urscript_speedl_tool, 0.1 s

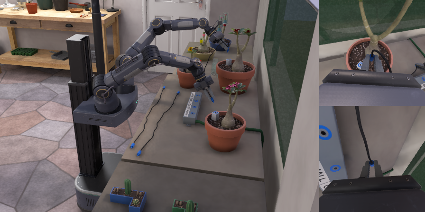R 309 857 1765, 48 82 -29, 86 -50 2, 13. L 439 651 2082, 67 60 -43, -54 0 -84, 13. Base. Camera 933, 0 46 89, 100 0 0

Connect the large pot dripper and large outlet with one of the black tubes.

speedl(in_tool([0.020, -0.022, -0.044, -0.07, 0.24, 0.69]), a=5) # right
rq_move(254) # right
speedl(in_tool([0.000, 0.000, 0.000, 0.00, 0.00, 0.00]), a=5) # left
rq_move(255) # left
set_base([0.000, 0.000, 0.00])
